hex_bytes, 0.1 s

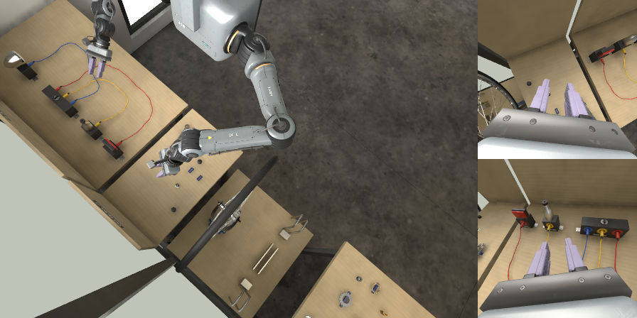R -529 1249 756, -28 58 -77, -94 0 35, 32. L -186 1147 276, -48 87 -13, -26 0 97, 32. Base. Camera 1458, 11 95 28, 99 -11 0

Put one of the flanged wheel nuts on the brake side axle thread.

800800800800800800A987387EB9207FF733801A98800800800
